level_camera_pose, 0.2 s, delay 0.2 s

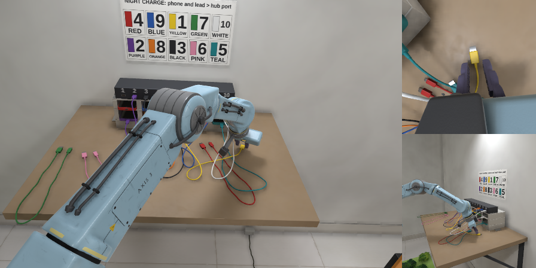R 170 577 804, 19 89 42, 91 0 -41, 23. Camera 609, 3 56 83, 100 -5 0
R542644451519589542591500459023

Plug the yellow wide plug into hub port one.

R544649453519588543591500459023
